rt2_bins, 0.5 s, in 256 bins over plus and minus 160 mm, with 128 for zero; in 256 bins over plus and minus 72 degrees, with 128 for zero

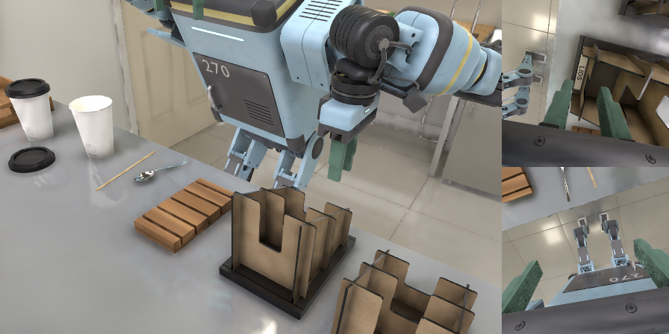R 298 24 331, 0 0 -100, 0 -100 0, 110. L 358 461 157, 0 0 -100, 100 8 0, 30. Base. Camera 879 696 497, -66 -53 -53, -64 77 3

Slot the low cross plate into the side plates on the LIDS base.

0 128 128 128 128 128 128 0 114 127 173 128 128 128 185 128 128 128
